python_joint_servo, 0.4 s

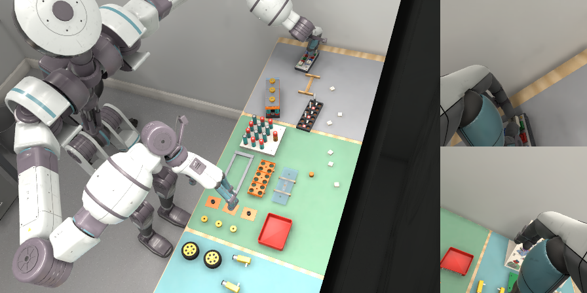R joints 101 48 -66 126 -120 97 -110, 629 -120 408, 0 0 -100, 100 0 0, 119, tips 21 -14 152, 30 130 154, 6 130 155. L joints 95 86 -109 83 53 -68 114, 482 866 43, 1 0 -100, 15 -99 0, 2, tips 24 -42 134, 27 -73 136, 9 -56 79. Torso joints 514. Base. Camera 1128 -562 1558, -40 42 -82, 83 54 -14
right.servo_j([1.755, 0.835, -1.154, 2.194, -2.092, 1.694, -1.926])
right.gripper.move(0.119)
right.move_thumb(0.021, -0.014, 0.152)
right.move_index(0.030, 0.130, 0.154)
right.move_middle(0.006, 0.130, 0.155)
left.servo_j([1.664, 1.509, -1.906, 1.456, 0.920, -1.180, 1.993])
left.gripper.move(0.002)
left.move_thumb(0.024, -0.042, 0.134)
left.move_index(0.027, -0.073, 0.136)
left.move_middle(0.009, -0.056, 0.079)
torso.move(0.514)
base.move(0.000, 0.000, 0.000)

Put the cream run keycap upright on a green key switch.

right.servo_j([1.754, 0.834, -1.154, 2.193, -2.093, 1.694, -1.927])
left.servo_j([1.660, 1.500, -1.906, 1.439, 0.942, -1.179, 1.983])
left.gripper.move(0.000)
left.move_thumb(0.025, -0.049, 0.130)
left.move_index(0.028, -0.066, 0.132)
